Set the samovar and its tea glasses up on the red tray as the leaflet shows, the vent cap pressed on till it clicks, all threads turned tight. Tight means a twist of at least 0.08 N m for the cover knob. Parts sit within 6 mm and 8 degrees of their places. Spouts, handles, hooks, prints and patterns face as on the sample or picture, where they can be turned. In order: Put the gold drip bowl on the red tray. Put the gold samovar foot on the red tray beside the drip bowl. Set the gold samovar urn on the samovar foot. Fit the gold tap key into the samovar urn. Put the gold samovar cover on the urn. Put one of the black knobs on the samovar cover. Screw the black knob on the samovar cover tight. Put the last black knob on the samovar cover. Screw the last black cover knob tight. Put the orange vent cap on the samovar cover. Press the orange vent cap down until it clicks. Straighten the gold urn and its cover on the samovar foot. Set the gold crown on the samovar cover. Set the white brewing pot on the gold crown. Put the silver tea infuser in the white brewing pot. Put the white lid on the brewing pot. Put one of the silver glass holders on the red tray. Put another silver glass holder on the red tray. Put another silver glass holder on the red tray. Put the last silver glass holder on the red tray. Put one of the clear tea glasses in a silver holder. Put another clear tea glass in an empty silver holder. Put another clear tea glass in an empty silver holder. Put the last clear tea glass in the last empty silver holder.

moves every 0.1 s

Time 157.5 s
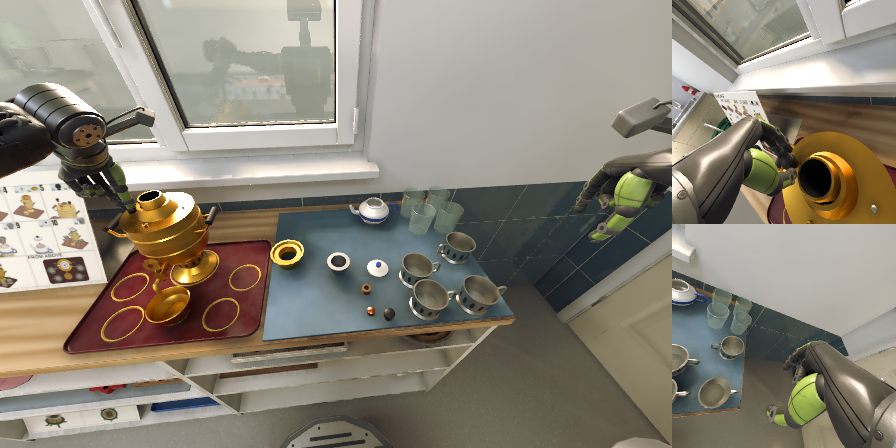C543 R600563320500600500538500593038t515510624i515584625m506543574r490540566l478539560e633556249 L384577348500600500585500447021t515472624i524436625m506435625r490460566l479461559e377538263 E494542

L500500499500521500500t501492498i499504499m500506498r500500499l500500499
L500500499500535500500t502483494i499508497m499510496r500500497l500500497
L499500498500543499500i499509497l501500497
L499499498501541499500t501483494i499510497m500509496r500500497l501499497e488511477
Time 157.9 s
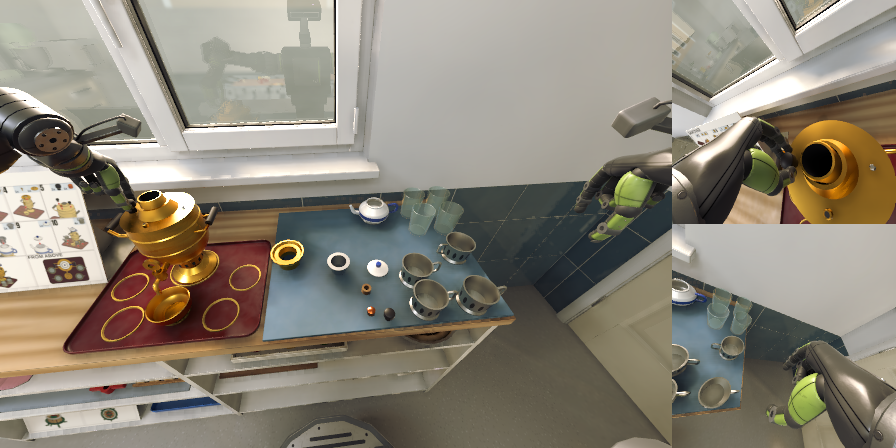C543 R600563320500600500538500593038t515510624i515584625m506543574r490540566l478539560e633556249 L384577348500600499553500415018t516469623i524436625m506437625r490460563l479461557e373541255 E494542

L499498499501526500500m500509497r500500497l501499498
Lt500483495r500500497l500500498
Lr500500497l500500498
Lt500484496i498509498m500508497r500500497l500500498
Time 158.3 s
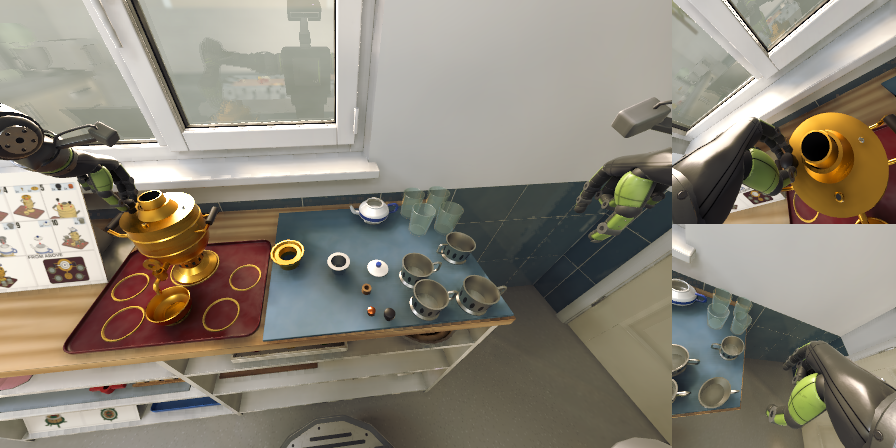C543 R600563320500600500538500593038t515510624i515584625m506543574r490540566l478539560e633556249 L384577348499600500532500405017t516470624i524437625m506438625r490460560l479460554e371543252 E494542

L500499499500505500500t500487496i498507498m500507497l500499498
L500499499500521499500t500488496i499507498m500506497r500499498l500499498
L499499499499538499500t499489497i499506498m500506498
L499499499499546499500t499490497m500505498l500499499
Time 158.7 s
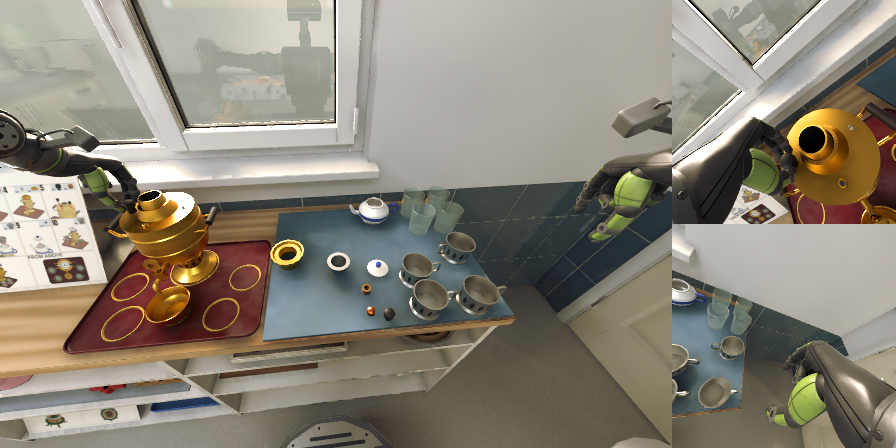C543 R600563320500600500538500593038t515510624i515584625m506543574r490540566l478539560e633556249 L384577348500600499504499400018t516470624i524437625m506438625r490459557l478459552e371545251 E494542

L499499499500543499500r499499499
L500499499501526500500t500490497e502501505
Lr500499499
Lr500499499
